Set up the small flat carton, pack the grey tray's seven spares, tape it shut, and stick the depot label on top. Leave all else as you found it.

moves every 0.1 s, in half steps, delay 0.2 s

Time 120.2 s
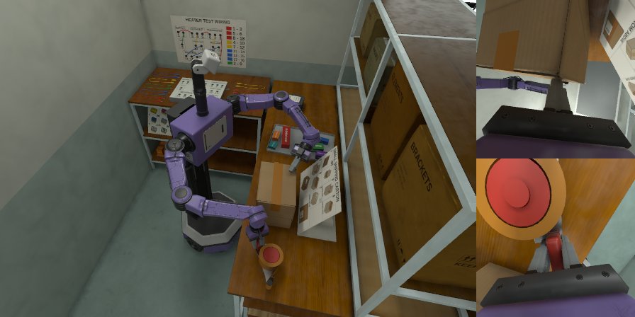C546 R519807405506599486407500463026e435750436 L564764486444546431577499436000e563735601

R504536495
R504522500
R504514500
hold
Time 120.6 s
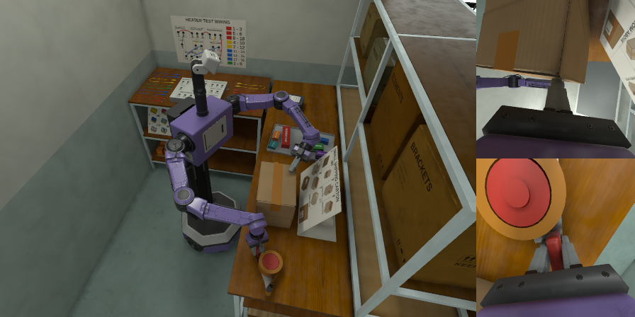C546 R519815402505599484407499464026e437753436 L564764486444546431577499436000e563735601

hold
hold
L505502498500500500500
hold
hold
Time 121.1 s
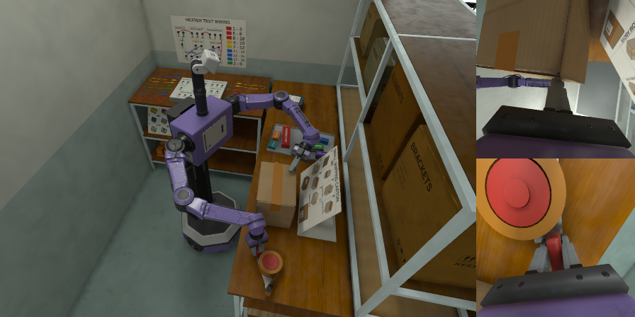C546 R519816402506598483407500464026e437753436 L564764486444546431577499436000e563735601

hold
hold
hold
L500500500500500500500
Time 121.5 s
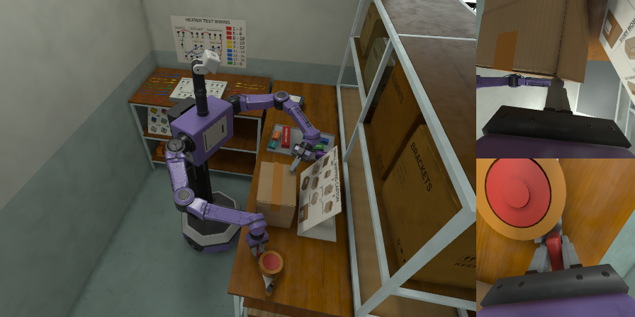C546 R520816402506598483407500464026e436753436 L565764486444545431577498436000e563735601

hold
hold
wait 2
R500504500502500501520 L498504499502500501535
L496514498505500498500
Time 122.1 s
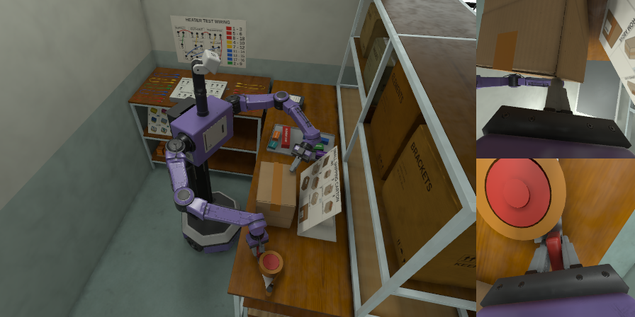C546 R520816402506598483407500464026e436753436 L565764486444545431577498436000e563735601

R500502500 L494520499507500499500
R500500500 L494522499
R500496500 L496518500505502498500
R503486499 L501508498
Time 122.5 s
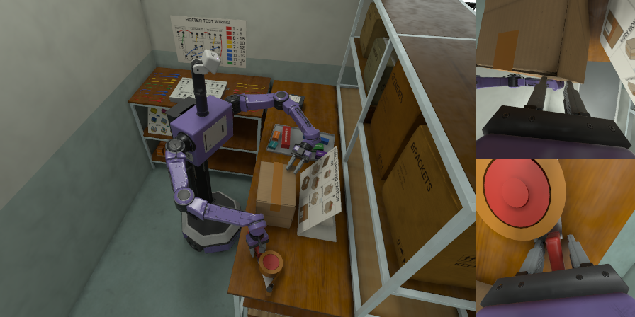C546 R519816402506598484407500464046e437754436 L564764485444546431577499436035e563735601

R503468499 L503494499504500500500
R503440497 L502478496507494505500
R503422499504504500500 L498462499508486512500
R500426504511514500500 L494454504509478519500
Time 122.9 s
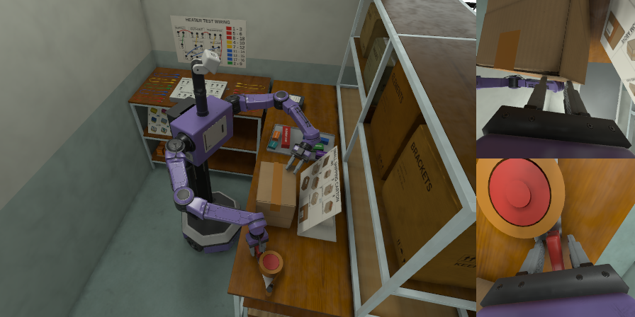C546 R519814402506599484407500464046e436753436 L564764485443547432577500436035e563734600

R499444508520526500500e518484503 L491462511509472526500
R501464513527534499500 L486470518509470530500
R504478515531538498500 L485480524508468532500
R507484518533540499500 L483484534508468532500
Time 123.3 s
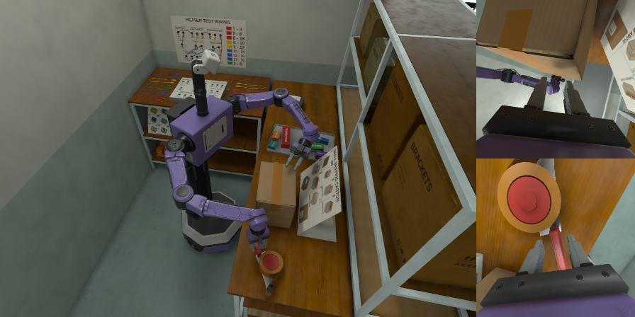C546 R519803403505599489404502471046e437748436 L563758486447544428583511445035e563731603

R508486521533540499500 L480486546507468534500
R511486524531540498500 L477490558507468534500
R512486527531542498500 L475494568505468533500
R515486526531542498500 L474500574505470535500
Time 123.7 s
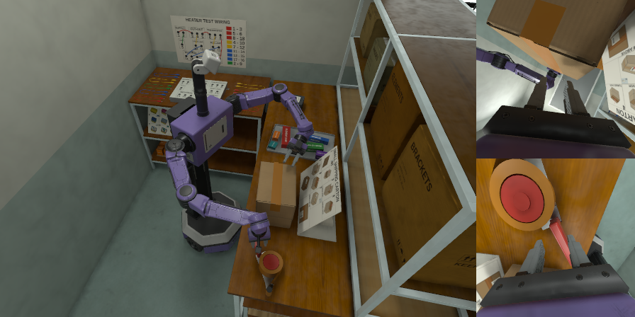C546 R521800405505600506400506493046e441747437 L560756491453539421588528461035e562729613

R516488529533542499500 L476504581505470535500
R516490529533540499500 L476508586504470537500
R515490531531540498500 L478514591502472536500
R517490531531540498500 L478518591501472538500
